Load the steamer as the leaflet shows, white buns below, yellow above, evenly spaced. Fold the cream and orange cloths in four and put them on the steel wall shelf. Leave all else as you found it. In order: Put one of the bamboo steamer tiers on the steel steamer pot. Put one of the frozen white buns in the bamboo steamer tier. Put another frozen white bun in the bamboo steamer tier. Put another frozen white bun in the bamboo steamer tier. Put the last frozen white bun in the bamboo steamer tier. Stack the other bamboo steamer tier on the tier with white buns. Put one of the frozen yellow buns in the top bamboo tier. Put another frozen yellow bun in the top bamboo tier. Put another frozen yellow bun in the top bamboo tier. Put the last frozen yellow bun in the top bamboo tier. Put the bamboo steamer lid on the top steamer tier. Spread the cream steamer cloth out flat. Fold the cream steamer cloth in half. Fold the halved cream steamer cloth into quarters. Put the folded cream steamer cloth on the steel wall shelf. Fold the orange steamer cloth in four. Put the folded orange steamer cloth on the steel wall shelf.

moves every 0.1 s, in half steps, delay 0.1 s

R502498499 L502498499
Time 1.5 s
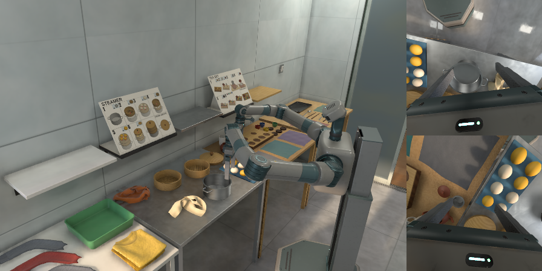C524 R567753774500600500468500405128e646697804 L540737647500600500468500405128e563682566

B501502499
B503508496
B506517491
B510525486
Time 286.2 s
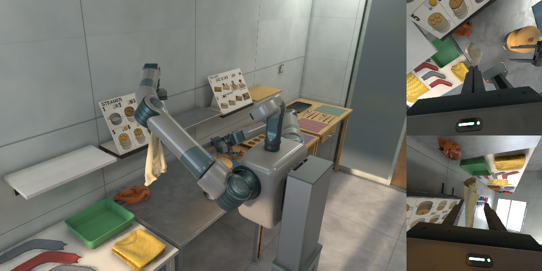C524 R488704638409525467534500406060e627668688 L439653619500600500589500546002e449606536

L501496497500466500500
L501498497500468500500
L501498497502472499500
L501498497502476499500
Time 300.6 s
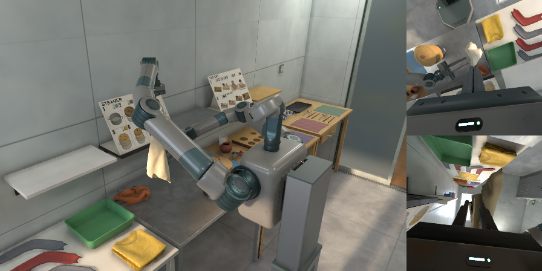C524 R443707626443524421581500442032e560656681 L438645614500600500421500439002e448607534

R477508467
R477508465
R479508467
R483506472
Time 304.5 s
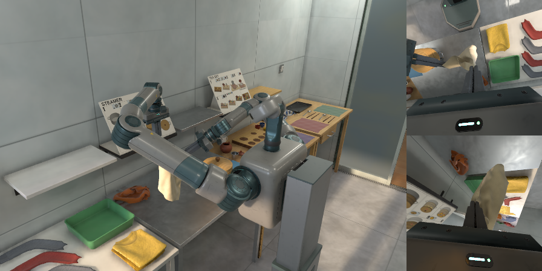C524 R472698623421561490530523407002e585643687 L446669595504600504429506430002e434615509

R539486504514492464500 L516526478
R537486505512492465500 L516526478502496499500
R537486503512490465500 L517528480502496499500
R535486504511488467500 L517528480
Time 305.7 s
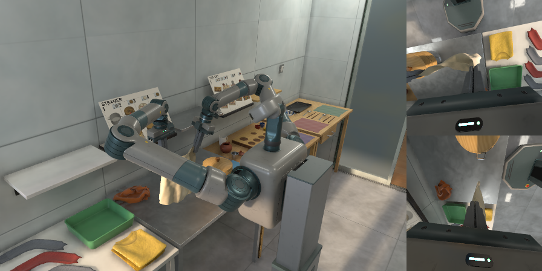C524 R489693626472596492563512424002e581614675 L454684585505600506434508426002e430620499

R529490506504478473500 L517526482
R527490504505480477500 L515522483502496499500
R522492504505484482500 L512518486
R518494503503488484500 L509512489
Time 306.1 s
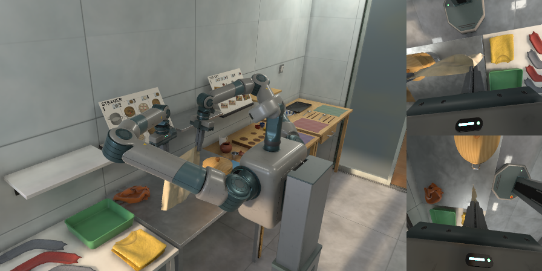C524 R494691627489599493574503433002e576614673 L457689582506600506436509424002e428622497

L506506494
R506498500
hold
hold
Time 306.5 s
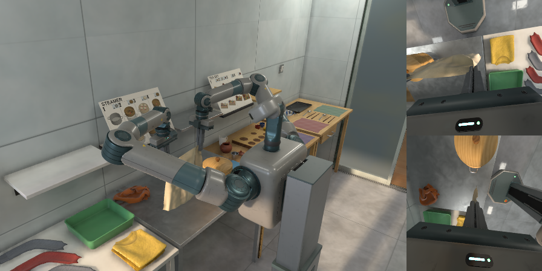C524 R495691627494600493577500436002e574613672 L457691581506600507436509424002e428623496

hold
hold
hold
L503498501
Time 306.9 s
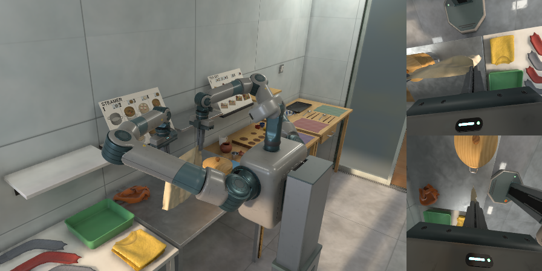C524 R496691627494600493577500436002e574613672 L457691581506600507436509424002e428623496

R503498501
L504498501
hold
hold
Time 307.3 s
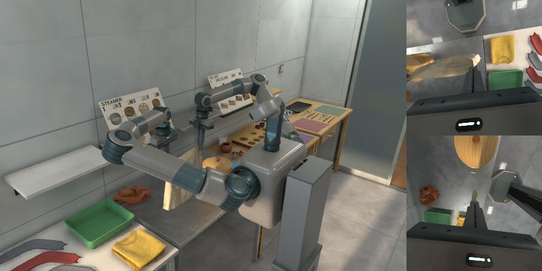C524 R496691628494600493577500436002e574613672 L457691582506600507436509424002e428623496

hold
hold
hold
hold
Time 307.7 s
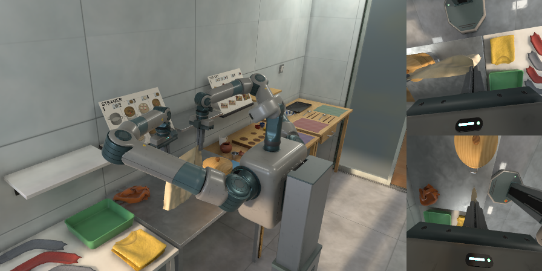C524 R496691628494600493577500436002e574613672 L457691582506600507436509424002e428623496

hold
hold
hold
hold
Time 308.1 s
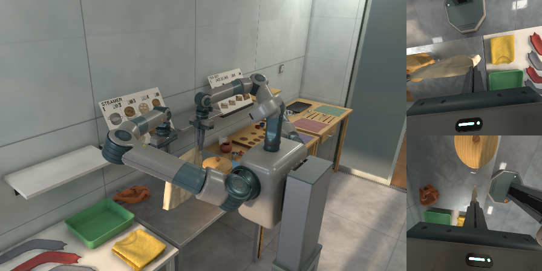C524 R496691628494600493577500436002e574613672 L458691582506600507436509424002e428623496

hold
R513504489504500499500 L512504490498500501500
R526512481505500496500e495488491 L525512480496500499500
R540520468508500493500 L540520466493500498500
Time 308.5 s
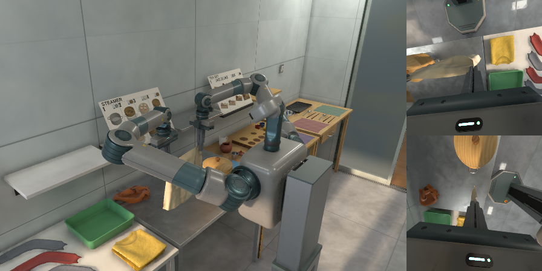C524 R497691627495600494577500436002e574613672 L458691581506600506436508424002e428623496

R552524460510500491500 L549524457491500497500e500500500
R560528456512498490500 L554528452488500495500e500498500
R561528455512498490500 L555528449488500495500
R560530456512500490500 L558528450488500495500
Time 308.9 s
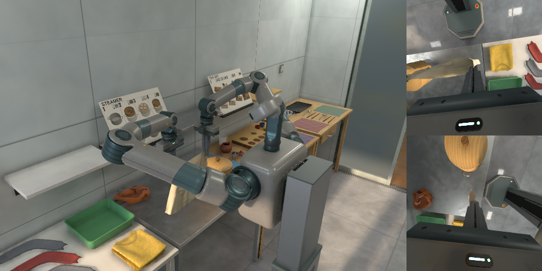C524 R505696620499600500577501436002e573609669 L466696574507600500436505423002e428623496

R558530457511500488500 L556530451488500495500
R556534459513500488500e461482470 L554536453488500495500
R554540460511500488500e456484468 L549544455488500495500
R547550464508500491500e457496476 L542552461
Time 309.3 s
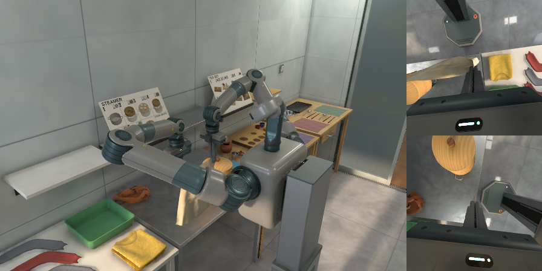C524 R515702613506599508577501436002e568606665 L476702565509599494436501423002e428624496

R541558470505500494500 L537560470
R531566478 L529566478e490528514
R524570482 L522570485e488534514
R520574485 L519572488e489536518
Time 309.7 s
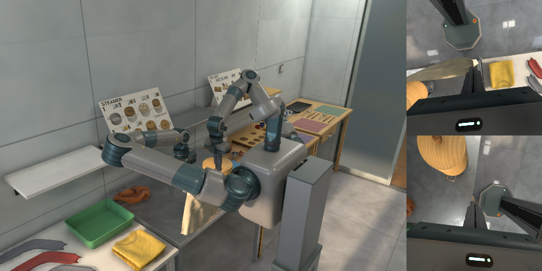C524 R521712608509599511577500436002e561606661 L481713560510599491436500423002e426627499

R517574486 L517572488e487542519
R515574489 L513572489e488544521
R512574490 L512574490e488548521
R510576493 L508574493e487552519
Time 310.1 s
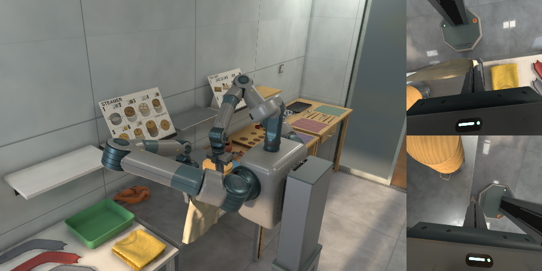C524 R524726606510599511577500436002e553613661 L484726559511599491436500423002e425634502

R507576496 L507574496e490550522
R505576496 L506574498
R504576499 L504574499
R499576503 L499574503
